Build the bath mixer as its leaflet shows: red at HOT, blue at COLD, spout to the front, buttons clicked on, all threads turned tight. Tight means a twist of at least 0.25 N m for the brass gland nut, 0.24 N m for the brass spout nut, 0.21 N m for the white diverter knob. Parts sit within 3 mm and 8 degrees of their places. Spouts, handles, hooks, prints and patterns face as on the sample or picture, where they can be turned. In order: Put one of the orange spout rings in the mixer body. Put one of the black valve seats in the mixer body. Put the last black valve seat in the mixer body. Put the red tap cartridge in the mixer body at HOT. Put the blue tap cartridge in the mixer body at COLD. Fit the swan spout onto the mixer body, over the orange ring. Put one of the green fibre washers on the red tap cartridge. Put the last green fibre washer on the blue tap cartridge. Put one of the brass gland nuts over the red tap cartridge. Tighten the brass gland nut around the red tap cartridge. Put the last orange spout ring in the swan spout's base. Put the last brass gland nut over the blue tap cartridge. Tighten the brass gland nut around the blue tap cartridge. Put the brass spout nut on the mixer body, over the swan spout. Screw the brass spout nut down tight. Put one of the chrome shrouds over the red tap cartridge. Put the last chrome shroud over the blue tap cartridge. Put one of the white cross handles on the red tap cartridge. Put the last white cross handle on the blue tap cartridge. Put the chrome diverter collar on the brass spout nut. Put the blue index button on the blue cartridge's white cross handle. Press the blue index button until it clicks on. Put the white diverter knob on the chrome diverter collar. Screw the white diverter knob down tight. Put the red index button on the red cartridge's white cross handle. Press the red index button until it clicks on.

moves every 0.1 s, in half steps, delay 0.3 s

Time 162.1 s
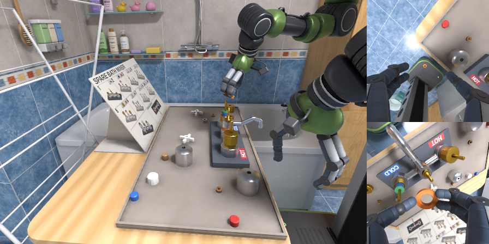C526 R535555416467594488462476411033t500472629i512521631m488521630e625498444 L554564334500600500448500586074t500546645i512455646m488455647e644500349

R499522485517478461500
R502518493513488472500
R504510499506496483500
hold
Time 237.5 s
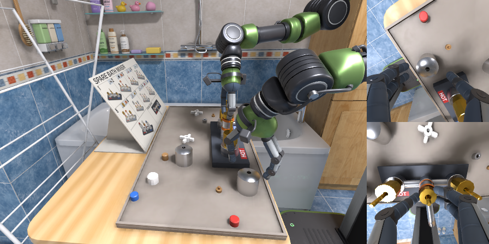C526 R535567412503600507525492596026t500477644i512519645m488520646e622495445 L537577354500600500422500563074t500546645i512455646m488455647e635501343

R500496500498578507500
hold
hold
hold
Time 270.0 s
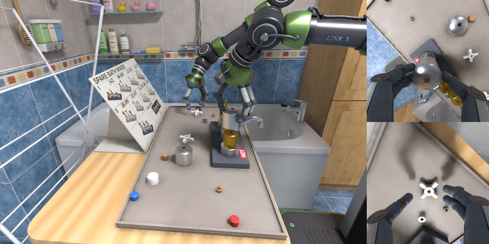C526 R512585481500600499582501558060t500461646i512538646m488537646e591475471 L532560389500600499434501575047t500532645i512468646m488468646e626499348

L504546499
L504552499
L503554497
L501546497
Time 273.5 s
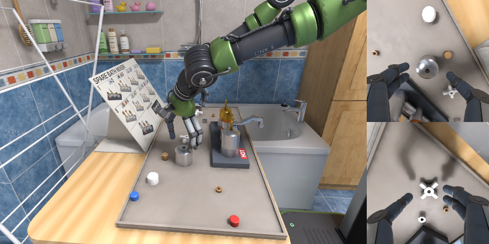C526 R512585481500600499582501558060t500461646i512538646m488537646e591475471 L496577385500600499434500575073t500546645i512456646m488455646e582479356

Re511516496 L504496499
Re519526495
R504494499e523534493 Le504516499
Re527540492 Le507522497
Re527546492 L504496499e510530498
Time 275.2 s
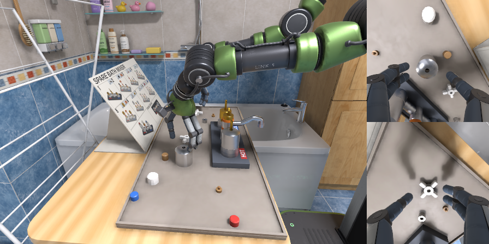C526 R512585481499600500582501558060t500461646i512538646m488537646e606503467 L496577385500600499434500575073t500546645i512456646m488455646e591502354

Re507564497 Le502562499
Re506564498 Le500560500
Re504562499 Le498560501
Re502562499 Le498558501
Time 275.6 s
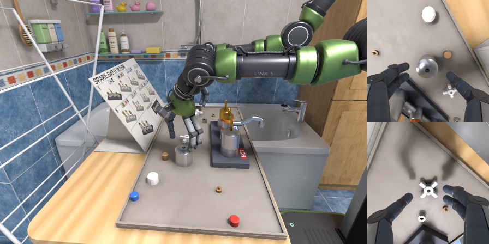C526 R512585481499600499582501558060t500461646i512538646m488537646e609514466 L496577385499600499434500575073t500546645i512456646m488455646e592512353

Re500560500 Le496558500
R502498499e498560501 Le494556500
Re496558501 Le492556501
Re494558502 Le492554501
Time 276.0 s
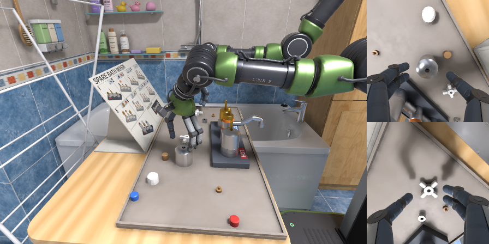C526 R512585481499600500582501558060t500461646i512538646m488537646e610524466 L496577385500600499434500575073t500546645i512456646m488455646e593521353

Re494556502 Le490554502
Re493556503 Le488552502
Re491554504 Le488552502
Re491554504 Le486550503
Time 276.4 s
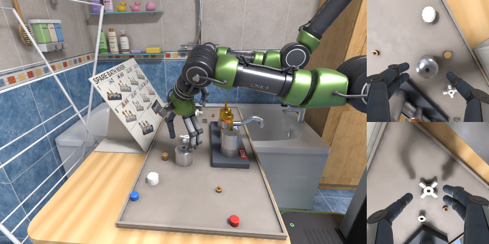C526 R512585481499600500582501558060t500461646i512538646m488537646e610533466 L496577385500600499434500575073t500546645i512456646m488455646e592530353

Re489552504 Le486550503
Re488552502 Le484550504
Re486552503 Le484550504
Re486552503 Le482550503
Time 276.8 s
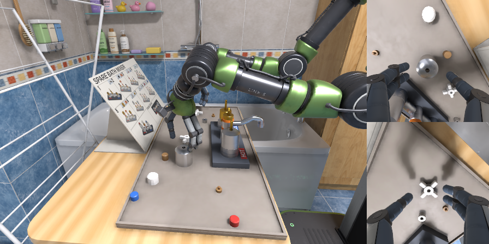C526 R512585481499600499582501558060t500461646i512538646m488537646e609541466 L496577385499600499434500575073t500546645i512456646m488455646e591538354

Re484552504 Le482548503
Re484548504 L502500499e482546503
R502500499e484542504 Le482540503
Re486536503 Le484534504
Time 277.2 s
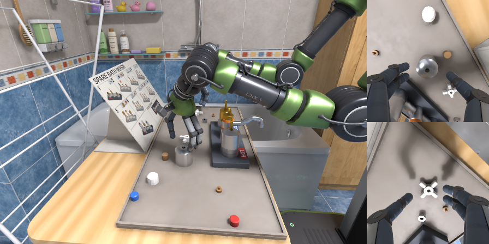C526 R512585481499600500582501558060t500461646i512538646m488537646e608549466 L496577385500600499434500575073t500546645i512456646m488455646e589546354

Re486530503 Le486528503
Re489526504 Le488524502
Re489522504 Le488520502
Re491520504 Le490518502
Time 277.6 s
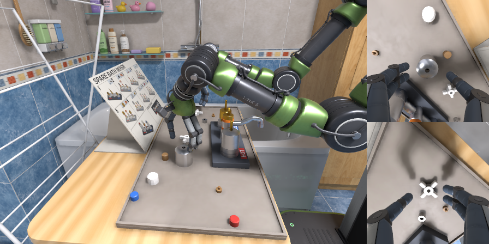C526 R512585481500600500582501558060t500461646i512538646m488537646e606556467 L496577385500600499434500575073t500546645i512456646m488455646e587552355

hold
Re493512503 Le492512501
R502500499
hold
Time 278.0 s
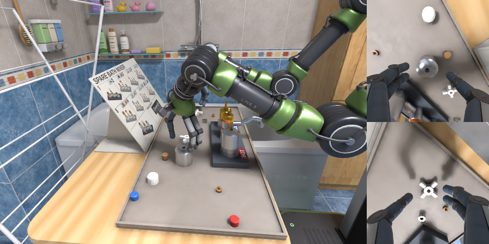C526 R512585481500600499582501558060t500461646i512538646m488537646e605559467 L496577385500600499434500575073t500546645i512456646m488455646e585555355

L502500499
hold
hold
L505518502502500499500t500499500i500501500m500501500
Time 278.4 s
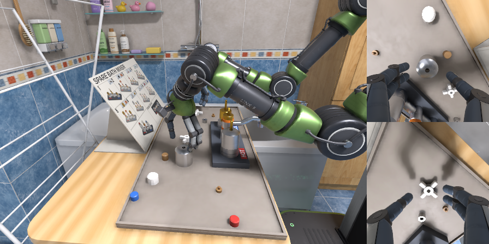C526 R512585481500600499582501558060t500461646i512538646m488537646e604560467 L496577385500600499434500575073t500546645i512456646m488455646e585556355

L506534504t500495500i500503500m500503500
L506550504t500496500i500504500m500504500
L505554502t500496500
L504546500t500499500i500501500m500501500
L502536499m500501500
L502522499
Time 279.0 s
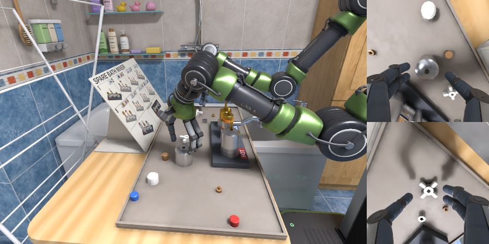C526 R512585481500600499582501558060t500461646i512538646m488537646e604560467 L496582386500600500434500575067t500542645i512458646m488458646e587558355

hold
hold
hold
hold
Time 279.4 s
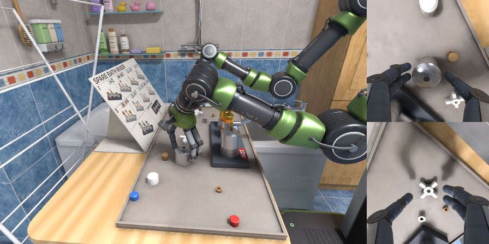C526 R512585481500600499582501558060t500461646i512538646m488537646e604560467 L496587386500600500434500575065t500541645i512459646m488459646e588559354

Lt500496500i500504500m500504500
Lt500495500i500505500m500505500
Lt500495500i500505500m500505500
Lt500495500i500505500m500505500
Lt500495500i500505500m500505500
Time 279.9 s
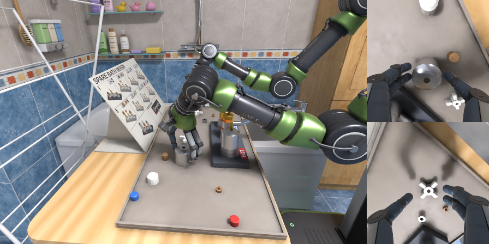C526 R512585481500600499582501558060t500461646i512538646m488537646e604560467 L496588386500600500434500575060t500539645i512461646m488462646e588559354

Lt500495500i500505500m500505500
Lt500495500i500505500m500505500
Lt500499500i500501500m500501500
Lt500495499i500503499m500504499
Lt500490498i500507499m500507499
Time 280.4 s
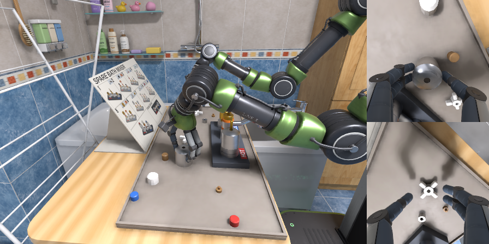C526 R512585481500600499582501558060t500461646i512538646m488537646e604560467 L497588386500600500434500575049t500533645i512467646m488467647e588559354

Lt500489498i500508499m500508499
Lt500489498i500509499m500509499
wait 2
L505472502m500509498
L510444509500502500500
L527410526500506500500
L546390549500512500500
L568382572500516500500
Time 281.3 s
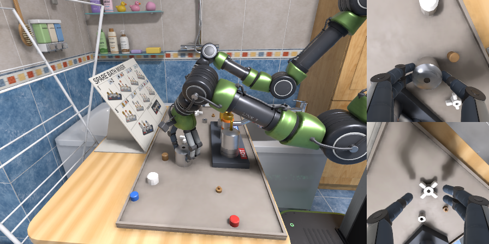C526 R512585481500600499582501558060t500461646i512538646m488537646e604560467 L497587386500600500434500575047t500532645i512468647m488468647e588559355

L585384592500520500500
L596392605502522499500
L603402612502522499500
L607410617502522499500
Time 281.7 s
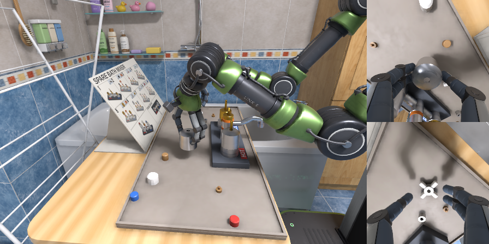C526 R512585481500600499582501558060t500461646i512538646m488537646e604560467 L503571393500600500439500579047t500532645i512468647m488468647e587557359

L611414620500522500500
L613420622500522500500
L613426622499522498500
L605438612499522498500
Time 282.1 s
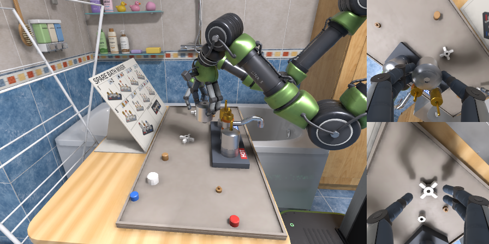C526 R512585481500600499582501558060t500461646i512538646m488537646e604560467 L518556410499600501448499585047t500532645i512468647m488468647e588555368

L591452598501520497500
L568476570502516499500
L544496543502512499500
L523506521
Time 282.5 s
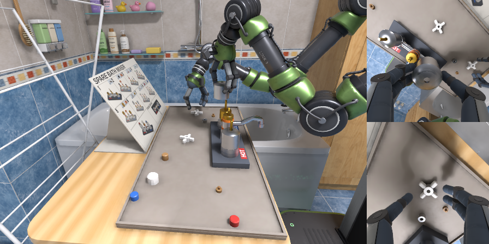C526 R512585481500600499582501558060t500461646i512538646m488537646e604560467 L534546428500600500458500591047t500532645i512468647m488468647e591552379

hold
hold
hold
hold
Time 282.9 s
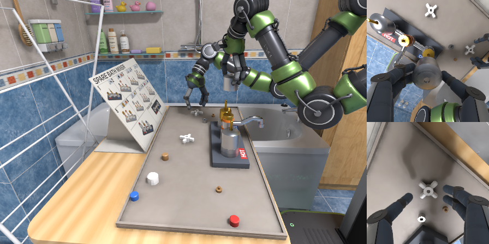C526 R512585481500600499582501558060t500461646i512538646m488537646e604560467 L541545436500600500464500593047t500532645i512468647m488468647e593552382

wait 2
L491510493
L483522489498500501500
L479542489
L481558490
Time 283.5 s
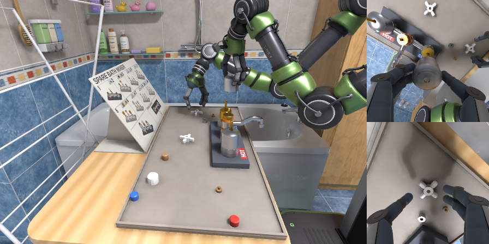C526 R512585481500600499582501558060t500461646i512538646m488537646e604560467 L541545436500600500464500593047t500532645i512468647m488468647e593552382

L489570494499500503500
L496572495
L499566496
L501556497
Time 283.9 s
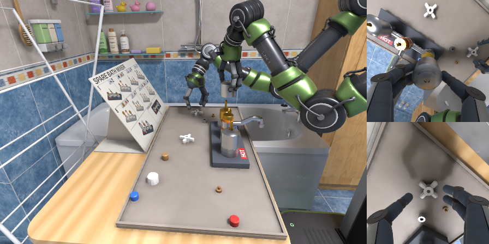C526 R512585481500600499582501558060t500461646i512538646m488537646e604560467 L538553435500600499464501593047t500532645i512468647m488468647e594555379

L501546497
L501538497
L503540497
L504546499
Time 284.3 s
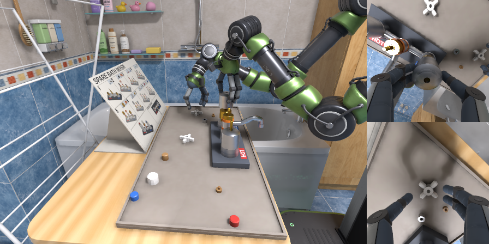C526 R512585481500600499582501558060t500461646i512538646m488537646e604560467 L538562435499600499464500593047t500532645i512468647m488468647e598559376

L504552499
L504554499
L501546497
L501532497
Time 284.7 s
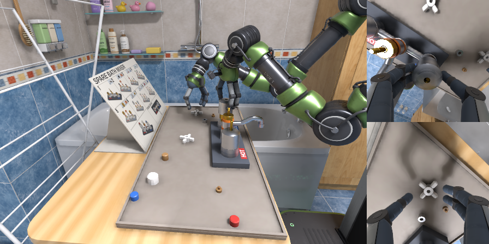C526 R512585481500600499582501558060t500461646i512538646m488537646e604560467 L538569435499600499464500593047t500532645i512468647m488468647e601561374

L501518497
hold
hold
hold
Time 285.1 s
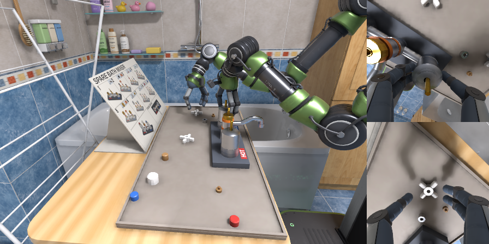C526 R512585481500600499582501558060t500461646i512538646m488537646e604560467 L538575435499600499464500593047t500532645i512468647m488468647e603563372

Lt500494499i500504499m500504499
L502500499t500501500i500501500m500500501
Lt500502500i500499500m500499500
L502496499t500503500i500497500m500498500
L502476499t500503500i500496500m500496500
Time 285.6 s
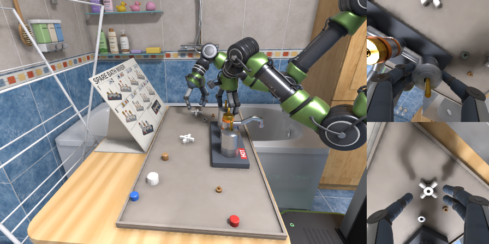C526 R512585481500600499582501558060t500461646i512538646m488537646e604560467 L538575435499600499464500593048t500532645i512467646m488468646e603563372

L499450496t500506500i500493500m500494500
L480426488i500495500
L456418474
L420436458500502500500t500502500
